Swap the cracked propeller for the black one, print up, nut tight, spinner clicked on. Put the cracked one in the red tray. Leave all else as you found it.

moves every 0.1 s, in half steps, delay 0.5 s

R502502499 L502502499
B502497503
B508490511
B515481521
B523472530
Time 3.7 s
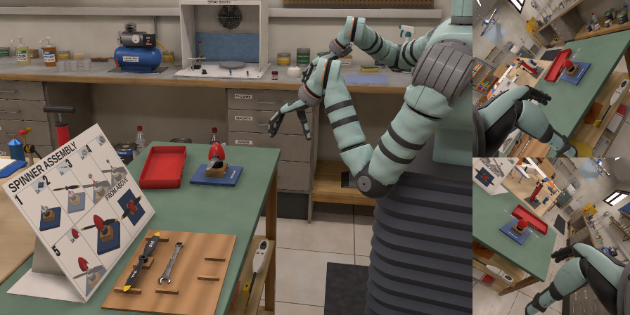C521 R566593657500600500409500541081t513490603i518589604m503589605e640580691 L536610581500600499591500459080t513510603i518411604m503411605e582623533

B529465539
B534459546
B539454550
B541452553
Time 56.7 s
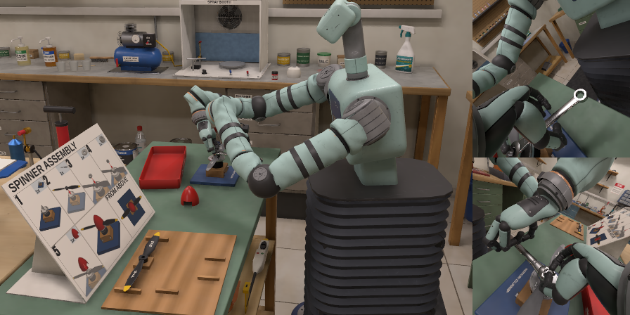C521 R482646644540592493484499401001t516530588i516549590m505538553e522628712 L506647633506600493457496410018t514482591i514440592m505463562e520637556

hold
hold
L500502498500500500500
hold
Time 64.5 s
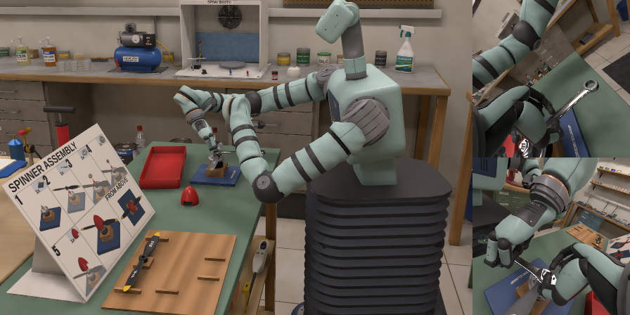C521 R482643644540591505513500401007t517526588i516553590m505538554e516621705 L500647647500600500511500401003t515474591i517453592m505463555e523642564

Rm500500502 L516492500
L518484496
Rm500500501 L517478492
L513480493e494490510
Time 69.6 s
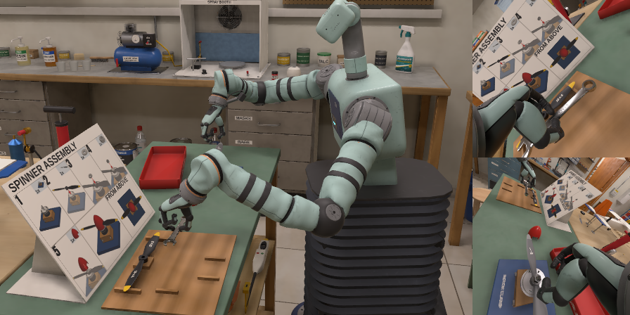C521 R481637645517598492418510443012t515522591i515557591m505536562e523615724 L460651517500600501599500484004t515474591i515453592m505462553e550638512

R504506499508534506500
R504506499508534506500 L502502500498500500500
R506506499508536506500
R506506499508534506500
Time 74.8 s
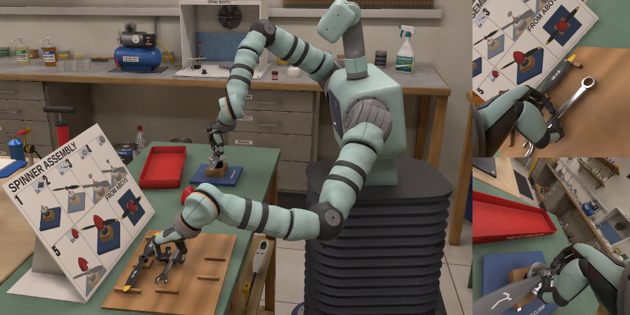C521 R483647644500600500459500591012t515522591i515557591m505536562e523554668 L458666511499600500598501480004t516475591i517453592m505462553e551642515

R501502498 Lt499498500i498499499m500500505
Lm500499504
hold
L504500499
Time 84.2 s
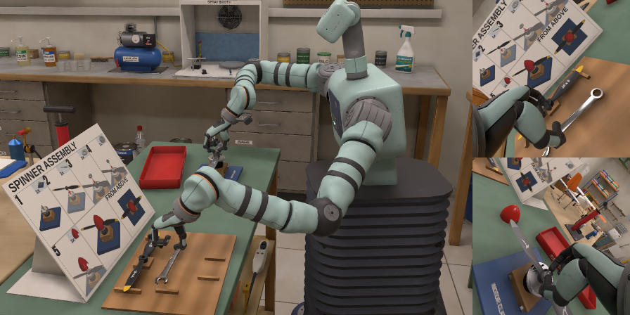C521 R482646644501600501407501463003t515527590i515548591m506537557e521597726 L458656511500600500598500480014t514480591i514442591m505463562e549638513

R501504498500404498500m500501498
R501504498500404498500
R501504498500404498500
R501504498500402500500
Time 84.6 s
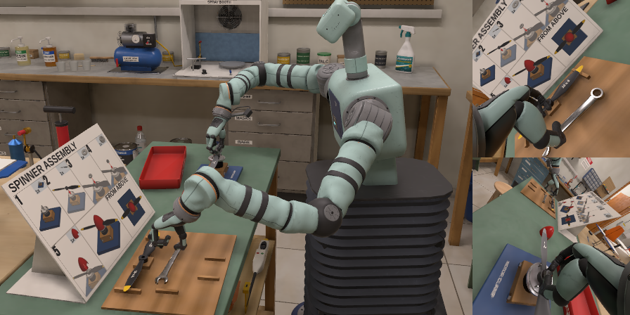C521 R482646644500600501456501410003t515527590i516548591m506537555e524601729 L458656511500600500598501480014t514480591i514442591m505463562e549638513

R503504497500402500500
R503504497500404500500
R503504497502410500500e476500413
R501504498502444500500
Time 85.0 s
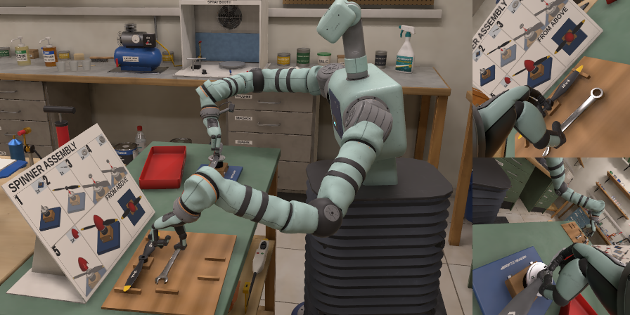C521 R482646643500600500528500404003t515527590i516549592m506538553e518605719 L458656511500600500598501480014t514480591i514442591m505463562e549638513

hold
hold
hold
Rt500505498i501493496
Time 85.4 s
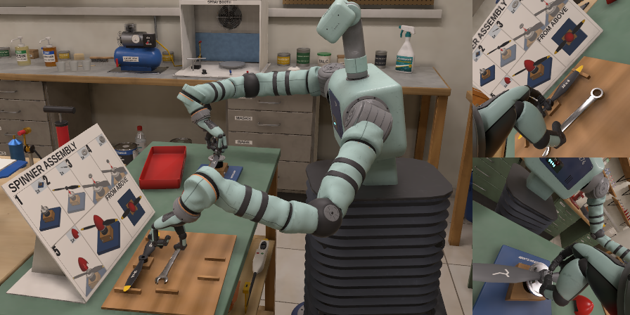C521 R482646643500600499585499447003t515527590i516549592m506538553e512605702 L458656511500600500598500480014t514480591i514442591m505463562e549638513

R501504498502504500500t500502499i500497499
R501504498502510500500t500499500i500501500
R500504498500522500500t500498500
R500504498500554500500t500497500i500502500
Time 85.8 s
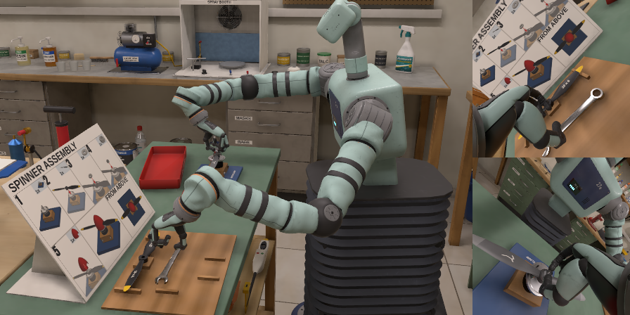C521 R482646643500600499592500462003t515527590i516549592m506538553e511605699 L458656511499600500598501480014t514480591i514442591m505463562e549638513

R501502498500588500500t500497500i500502500
R502502500500604500500t499495501i499507500m500500501
R502500501500604500500t499497501i499507500m500499505e537522578
R502500500498604500500i499505500m500498506
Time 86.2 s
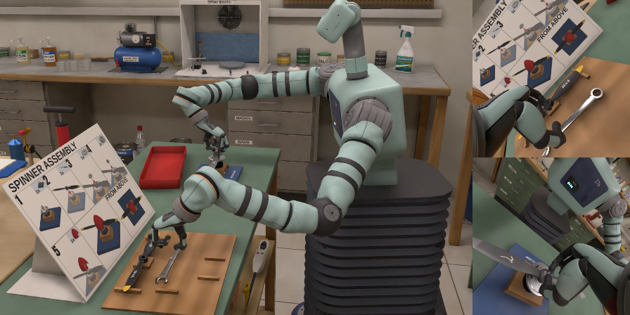C521 R482646643500600500589500454005t515527590i515550592m506538553e512606701 L458656511500600500598500480014t514480591i514442591m505463562e549638513

R501500498498606500500i500501500m500499506
R502500500498606500500m500500505
R504500499498606500500
R504500499498604500500
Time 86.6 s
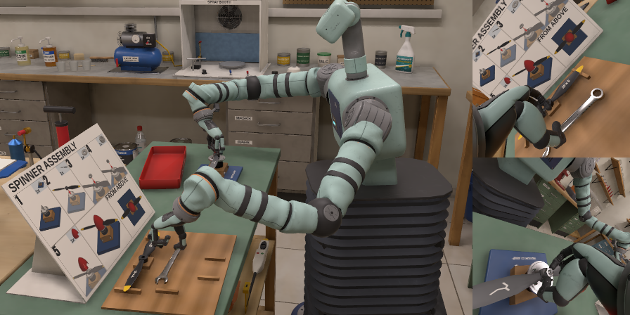C521 R482647644500600501536501407012t514522590i515556592m506537554e518610718 L458656511500600500598500480014t514480591i514442591m505463562e549638513

R505500497498604500500m500500501
R505500497498606500500
R503500497500604500500
R503500497500604500500
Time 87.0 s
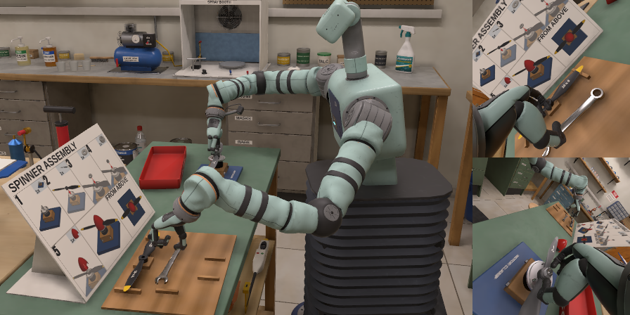C521 R481647644500600501457501410012t514522591i515557592m506536561e524605729 L458656511500600500598500480014t514480591i514442591m505463562e549638513

R503500497500606502500
R503500497502606501500
R505498497504598501500
R505498497504560501500
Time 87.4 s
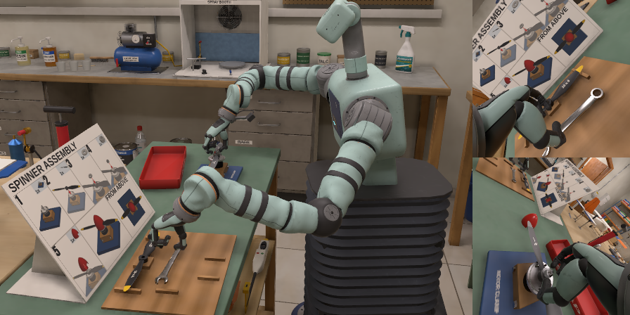C521 R482647644501600500406501467012t514522591i515557592m506536562e521600724 L458656511500600500598500480014t514480591i514442591m505463562e549638513

R503498497502522501500
hold
hold
R501500498500498500500t501503500i500497500
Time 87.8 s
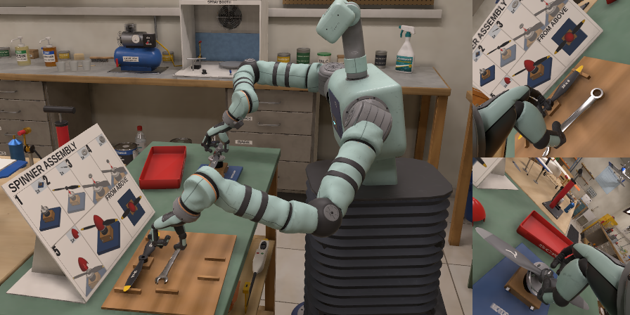C521 R482647645500600499410500543012t514522591i515557592m506536562e513590706 L458656511500600500598500480014t514480591i514442591m505463562e549638513

R503500495500496500500t500505500i500495500
R503500497502494500500i500495500
R503502497502492500500t500503500i500495500
R503502497500486500500t500497500i501495500
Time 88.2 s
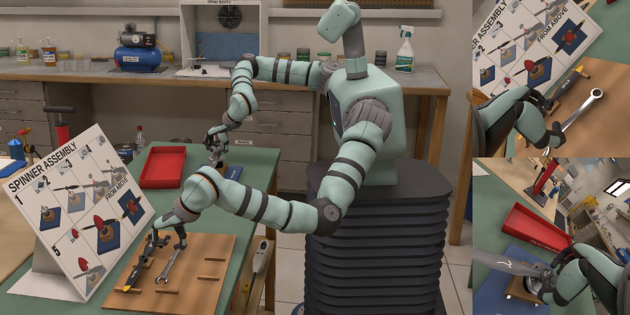C521 R482647645500600500414500551012t514522591i515557592m506536562e512587703 L458656511500600500598500480014t514480591i514442591m505463562e549638513

R501500498500474500500i501495500
R501500498500444498500i501495500
R501502498500414498500t500502499i500498498
R501502498498400500500t501506498i501495496m500500498
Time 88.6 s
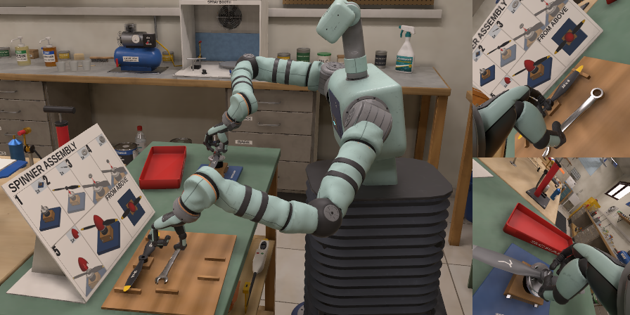C521 R482647644500600501412499548006t514526591i515552592m506536562e512588704 L458656511500600500598500480014t514480591i514442591m505463562e549638513

R503502497499396502500t501509497i501493495m500500497
R503500497499396502500
R503500495498396500500t500507497i502491496m500500497
R503500495498396500500m500500497
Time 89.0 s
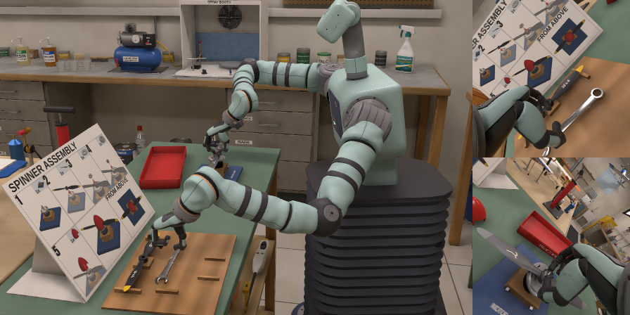C521 R482647644501600501400501508006t514523590i515549593m506536562e516596715 L458656511500600500598500480014t514480591i514442591m505463562e549638513

R503502495498398500500
R501502498498398499500i501491495m500500497e495532487
R503502497498398499500t500506498
R503502497498398500500
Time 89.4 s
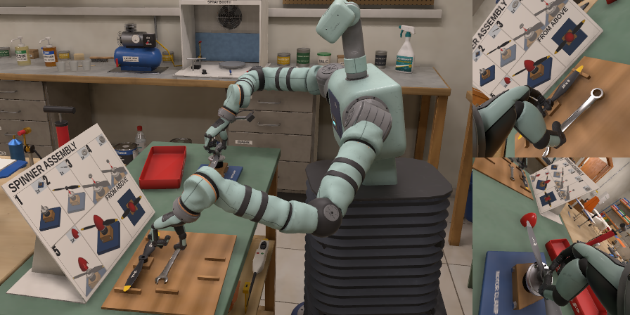C521 R482647644500600501424501434003t515527590i515549592m506536559e523604728 L458656511500600500598500480014t514480591i514442591m505463562e549638513

R503502497500398500500m500501498
R503502497500396498500
R503502497500396500500
R503502497502398500500
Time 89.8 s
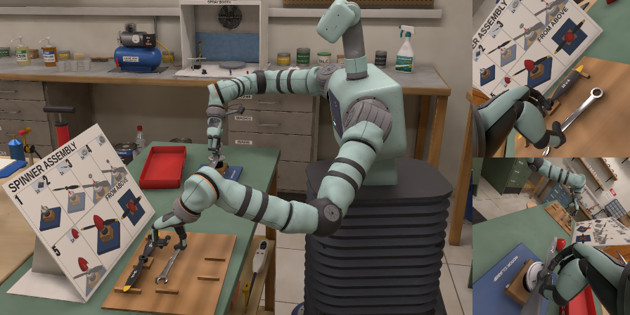C521 R482647644500600500493500400003t515527589i516549592m506536555e522608726 L458656511500600500598500480014t514480591i514442591m505463562e549638513

R503502497502404500500
R501502498500440500500
R501502498502480501500
hold
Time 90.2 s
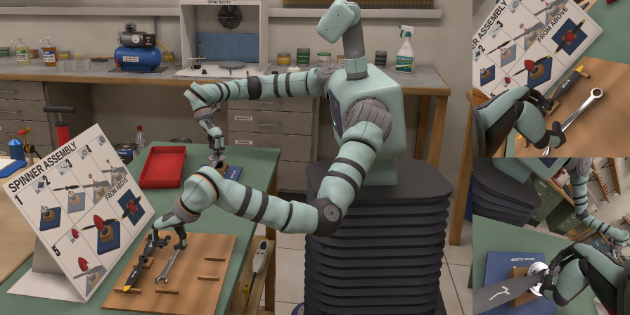C521 R482646643500600499566499425003t515528590i516549592m506537553e515609711 L458656511500600500598500480014t514480591i514442591m505463562e549638513

hold
R502502500500502500500t500504499i501492496
R502502500500504500500t500501500i500497499
R500502500502510500500t500499500i500501500
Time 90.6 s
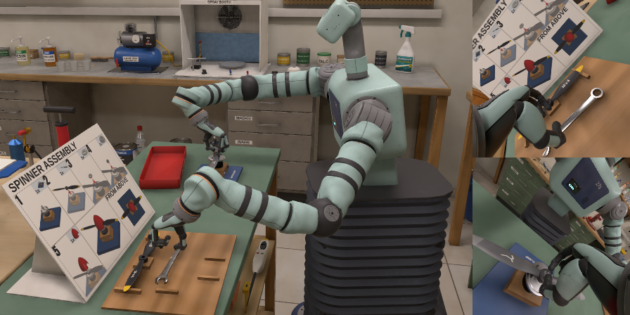C521 R482646643500600499593500462003t515527590i516549592m506537553e511605699 L458656511499600500598501480014t514480591i514442591m505463562e549638513

R500502500502522500500t500498500i500502500
R501502498500554500500t500497500i500502500
R501502498500588500500t500497500i500502500
R502502500500602498500t499494501i499507500m500500501
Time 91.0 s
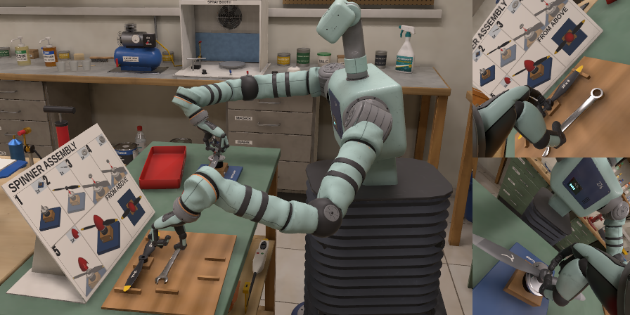C521 R482646643500600499592500461003t515527590i516549592m506537553e511606700 L458656511500600500598501480014t514480591i514442591m505463562e549638513

R502500500500606498500t500497501i499507499m500499505
R502500500500606500500i498505499m500499506
R502500500498606500500i499501499m500499506
R502500500498606500500m500500504
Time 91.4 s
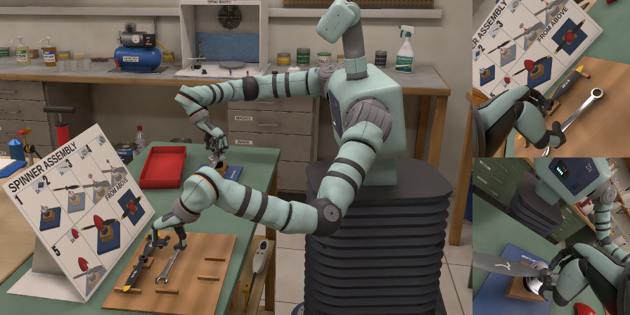C521 R482647643499600500569501428007t515525590i516552593m506537553e514609709 L458656511500600500598500480014t514480591i514442591m505463562e549638513

R504500499498604500500i500499500m500500503
R504500499498604500500e510482516
R505500497498604500500
R505500497500604500500
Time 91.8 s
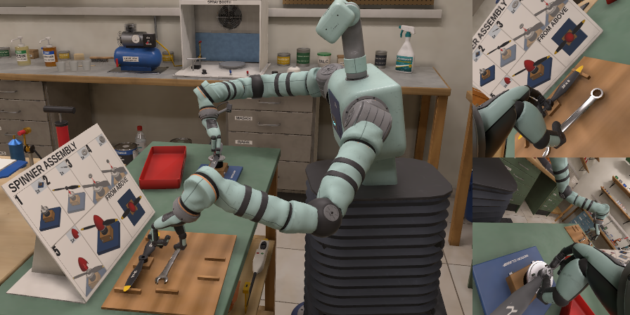C521 R481647644500600501496501400013t515522591i515558592m506536559e522609725 L458656511500600500598500480014t514480591i514442591m505463562e549638513

R503500497500606500500
R503500497500606502500
R503500497502606501500
R503500497502606501500
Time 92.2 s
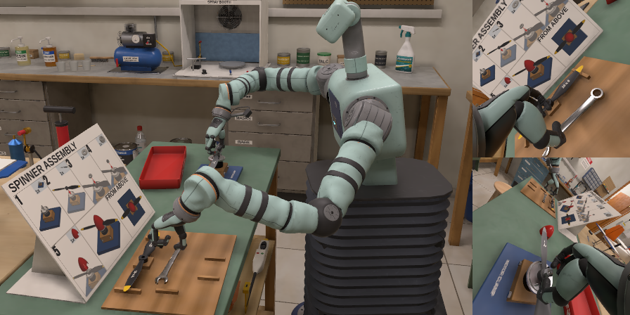C521 R482647644501600500426501433012t515522591i515557592m506536562e524603729 L458656511500600500598500480014t514480591i514442591m505463562e549638513

R505498497502596501500
R505498497502560501500
R503498497
R502498500502504500500
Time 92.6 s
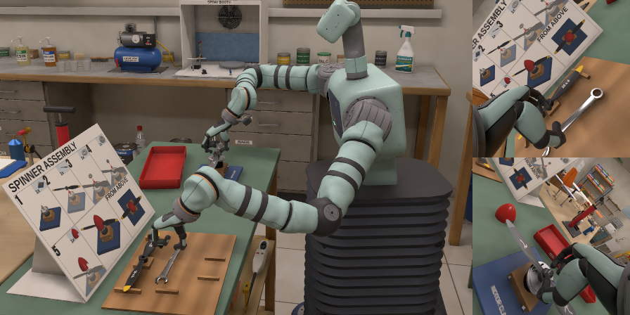C521 R482647645501600499400501507012t515522591i515557592m506536562e516597716 L458656511500600500598500480014t514480591i514442591m505463562e549638513

hold
hold
hold
hold
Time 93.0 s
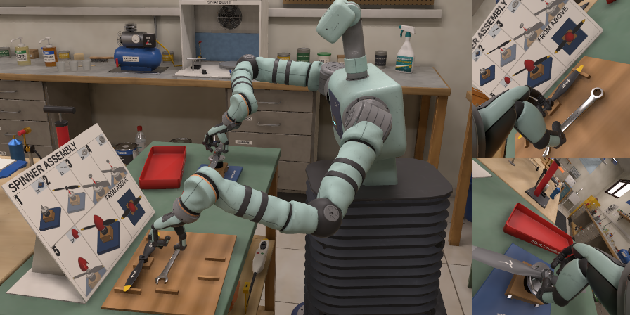C521 R482647644500600499414500551012t515522591i515557592m506536562e512588704 L458656511500600500598500480014t514480591i514442591m505463562e549638513

R505502497
hold
hold
R503500497
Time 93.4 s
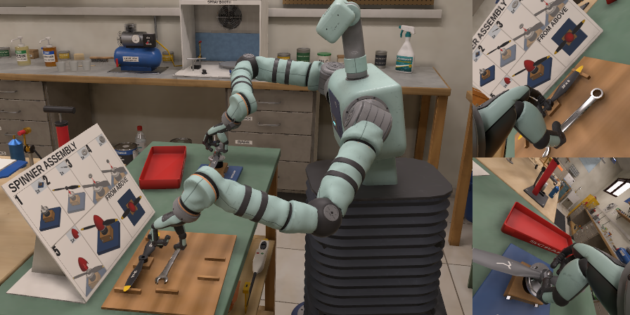C521 R482647645500600500414500551012t515522591i515557592m506536562e512587704 L458656511500600500598500480014t514480591i514442591m505463562e549638513

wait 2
R501500498500484500500t500505500i500495500
R501500498500472500500
R503500497500478500500i501495500
R503502497500488500500i501495500
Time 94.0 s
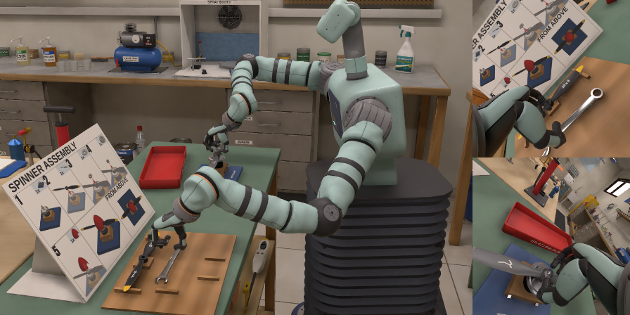C521 R482647644500600500414500551012t515522591i515557592m506536562e512587703 L458656511500600500598500480014t514480591i514442591m505463562e549638513

R503502497500492500500i501495500
R503500497500492500500t499497500i500495500
R501500498500486500500t500499499i500499499
R503502497500476500500t500503498i500496497m500500499
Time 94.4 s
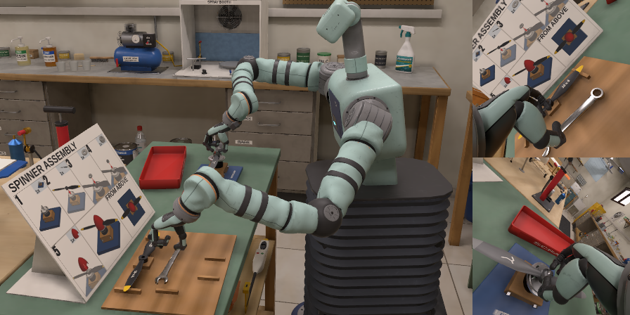C521 R482647644500600500408500539006t515526591i515552592m506536562e513590707 L458656511500600500598500480014t514480591i514442591m505463562e549638513

R503502497500446500500t501507497i502493496m500500497
R503502497500416500500t501507497i502493496
R503500497500404500500t501507498i502491496m500500497
R503500495499402502500m500500497
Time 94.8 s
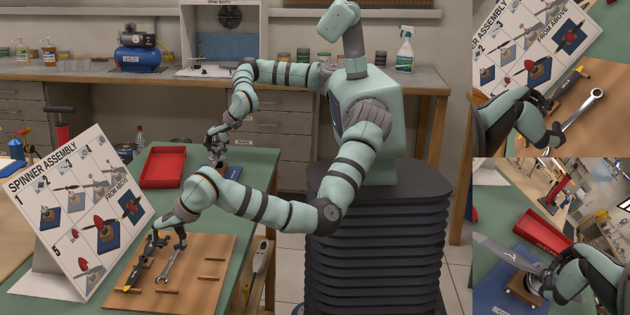C521 R482647644500600500405500531005t514525591i515549592m506536562e514592709 L458656511500600500598500480014t514480591i514442591m505463562e549638513

R503500495499402502500
R503502495498402500500t501507497i500491495m500500497
R503502497498402500500
R501502498498402500500m500500497
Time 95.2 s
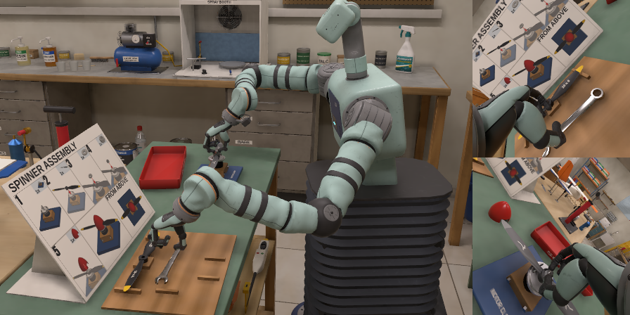C521 R482647644501600501403501476003t515527589i517549592m506536559e519601722 L458656511500600500598500480014t514480591i514442591m505463562e549638513

R501502498500402500500e489530478
R501502496500402498500
R503502495500402498500m500501499
R503502497500402500500
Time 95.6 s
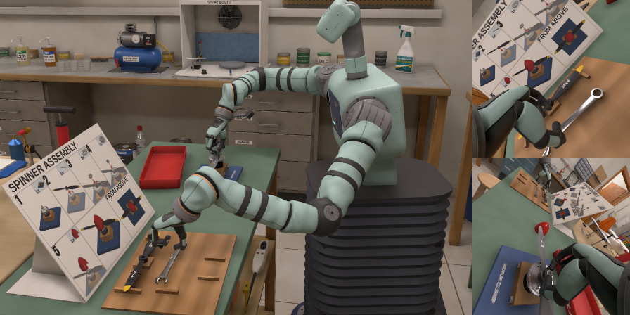C521 R482647644500600501446500416003t514527590i515549592m506536556e524605729 L458656511500600500598500480014t514480591i514442591m505463562e549638513

R503502497500402500500
R503502497500402500500
R503502497502402500500
R503502497502408500500
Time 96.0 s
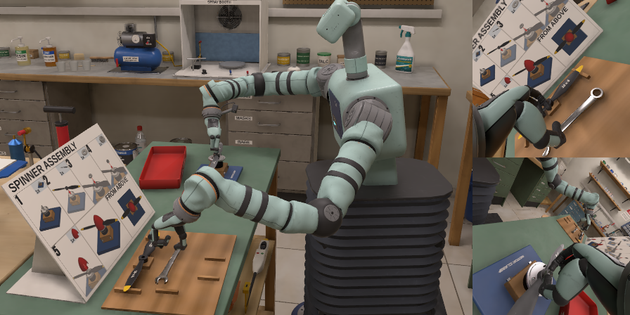C521 R482646643500600500518500402003t515527590i515549592m506537553e520609722 L458656511500600500598500480014t514480591i514442591m505463562e549638513

R503502497502444500500
hold
R501502498502496500500
hold
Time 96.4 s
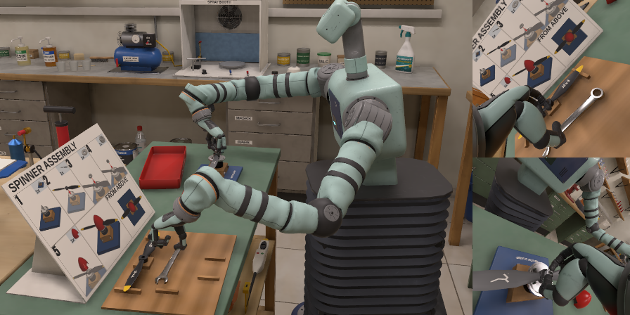C521 R482646643500600499580500440003t515527590i515549592m506537553e513607706 L458656511500600500598500480014t514480591i514442591m505463562e549638513

hold
R501502498502502501500t500505498i502493496
R501502498502506500500t500502499i501498499
R501502498500510500500t500499500i500501500
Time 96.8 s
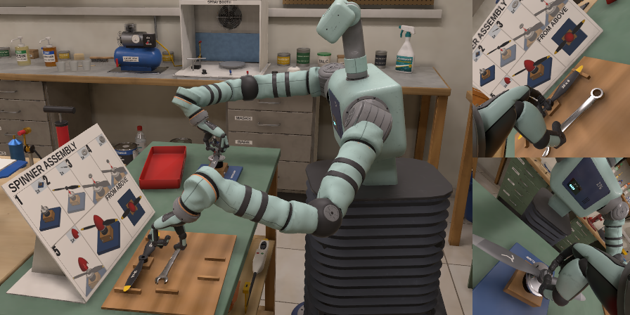C521 R482646643500600499593499462003t516527590i515549592m506537553e511605699 L458656511500600500598500480014t514480591i514442591m505463562e549638513

R502502500500522500500t500498500i499502500
R502502500500554500500t500497500i499502500
R501502498500588500500t500497500i499502500
R502500500500602500500t499495501i499507500m500500501
